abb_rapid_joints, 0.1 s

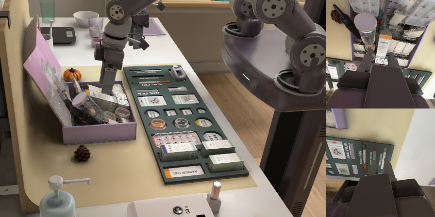R joints 13 10 38 93 0 39 -30, 417 -270 129, 0 0 -100, 30 -95 0, 22. L joints -22 48 1 80 -5 42 24, 555 6 123, 16 0 -99, -1 -100 0, 46. Torso joints 635. Base. Camera 694 1006 674, -26 -81 -52, -96 25 9
T_ROB_R: MoveAbsJ [12.6,9.9,38.2,93.3,-0.1,38.7,-30.2], vmax, fine, tool0;
T_ROB_R: g_MoveTo 22.1;
T_ROB_L: MoveAbsJ [-21.6,48.2,1.1,80.1,-5.1,42.2,24.4], vmax, fine, tool0;
T_ROB_L: g_MoveTo 46.1;
Set_torso [634.6];
Set_base [0.0,0.0,0.0];

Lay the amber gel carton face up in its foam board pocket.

T_ROB_R: MoveAbsJ [12.7,9.9,38.2,93.3,0.0,38.7,-30.3], vmax, fine, tool0;
T_ROB_L: MoveAbsJ [-22.1,50.0,1.1,78.5,-5.1,41.5,24.7], vmax, fine, tool0;
Set_base [0.1,0.1,0.0];
